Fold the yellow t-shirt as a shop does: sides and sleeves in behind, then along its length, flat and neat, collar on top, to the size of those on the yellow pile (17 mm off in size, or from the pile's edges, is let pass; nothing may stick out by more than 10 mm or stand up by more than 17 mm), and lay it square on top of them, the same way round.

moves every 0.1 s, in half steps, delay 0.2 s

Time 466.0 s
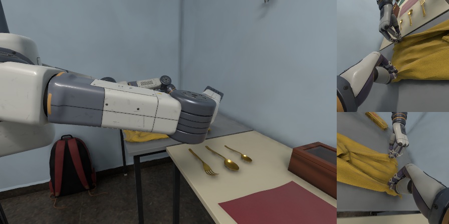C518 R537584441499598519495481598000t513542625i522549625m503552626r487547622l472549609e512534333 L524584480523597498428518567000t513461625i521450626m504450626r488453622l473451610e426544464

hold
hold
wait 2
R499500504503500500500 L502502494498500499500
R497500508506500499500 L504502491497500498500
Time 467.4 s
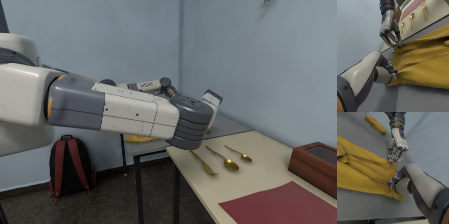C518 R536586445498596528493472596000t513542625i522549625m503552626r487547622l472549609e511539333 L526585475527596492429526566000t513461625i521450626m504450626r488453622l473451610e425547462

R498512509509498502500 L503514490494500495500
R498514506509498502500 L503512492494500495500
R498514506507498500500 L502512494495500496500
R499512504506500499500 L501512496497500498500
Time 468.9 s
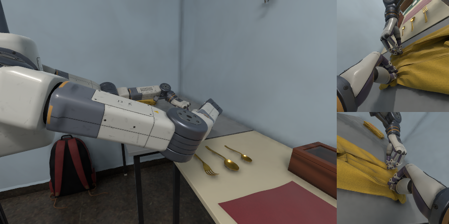C518 R535590448497593537492462592000t513542625i523550625m504554626r487551622l472552609e508546334 L527590472532593485431534564000t514461624i522449626m504448626r488450622l472448610e425550460

Rt503486500i498512499m500509500r500507500 Lt502511501i499488500m500491500r500491499l501492500
Rt500493500i499506500m500503500l501502499 Li500495500m500496500l501496500
Rt500496501i500501500 L500502500t500505500r500500499
Rm500499500 Lt500504500i500502500
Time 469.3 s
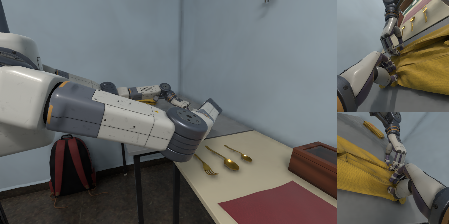C518 R535590448497593538492462592019t516531623i520564625m504564625r487563622l472564609e508546334 L527589472532593485431534564017t515469624i521436625m504437625r487437622l473435610e425550460

Ri500498500
L501502498t500502501i500501500m500501500r500504500l500504500
R499502504t499498501 L502500497t500496499i500502499m500502499r500506500l500506500
R498500509 L505500494t501491498i500504499m500503499
R500498510 L506498492t501490498i500504499m500503499
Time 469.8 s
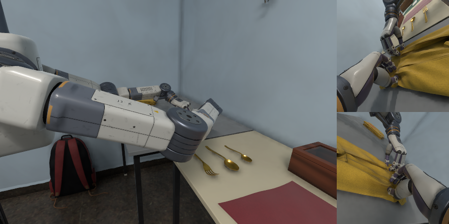C518 R535590448497593537492462592018t515530624i521563625m504563625r487563622l472565609e508546335 L527589471532594485431534564017t515470624i521438625m504438625r487440622l473438610e426550460

R500496510 L506494492
R500488507 L504486495t500498500r500501500l500501500
R500480503t500501500 L501480498t499502501r500502500l500502500
R501476498497506500500e510474490 L499478504499496502500t499503501e488498513
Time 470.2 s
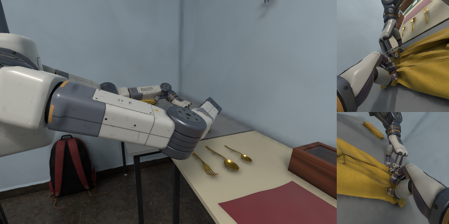C518 R535589450497593537492463592019t515529625i521562625m504563625r487563622l472565609e508546336 L528589470532594485431534564004t516461622i521442624m504440624r487443621l473441610e426550460

R501478496497512500500e516466482 L498480506499490502500t499503501i500499500
R500478493496518502500e515464476 L496478509499486502500t499507502i500496501m500497501r500493500l500493500
R499476492493522502500 L494476508498484503500l500494499
R500472490492524501500 L492474514498482503500l500494500
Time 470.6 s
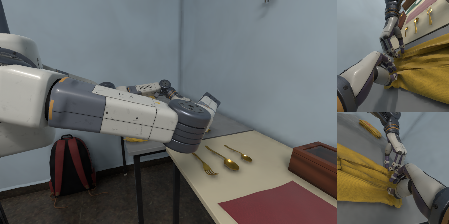C518 R535584449499594535500465594018t515530625i521562625m504563625r487563622l472565609e511539333 L528584471532594486427534559009t515464624i521441624m504440625r487443621l473441610e423551463

R500470487493524502500 L491474516498480503500l500497500
R500470483492526504500 L490472520499478504500r500499500
R499472482492528504500 L490472520499480504500
R501470478490530503500 L487472523498478503500
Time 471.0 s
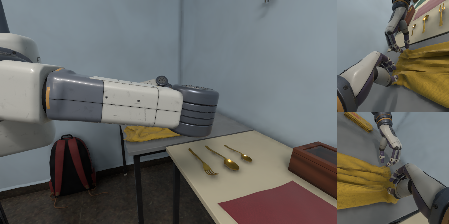C518 R535578446503595530518470594018t515530625i521562625m504563625r487563622l472565609e514528330 L526578474531595489418532547016t515469625i521438625m504438625r487437622l473435609e417553466

R503470477490530503500 L486472525496478505500
R504472475492530504500e504468485 L484474528498478506500
R502474474492530504500 L483476530499478504500
R503476472490528503500 L483478530499478504500
